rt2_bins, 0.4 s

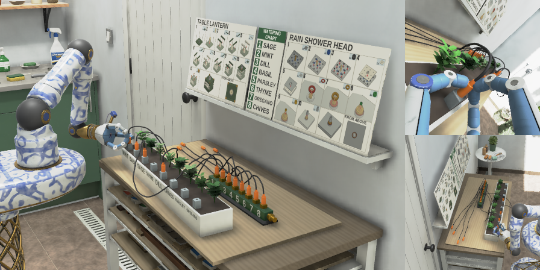R 416 22 982, 52 -85 0, -83 -51 23, 5, tips 0 -15 133, 5 6 131, -7 6 131. Base. Camera -369 -1752 1623, 50 81 -31, 85 -53 0

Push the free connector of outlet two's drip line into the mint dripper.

0 128 129 128 128 128 128 254 128 120 133 139 134 137 118 133 136 128 128 128
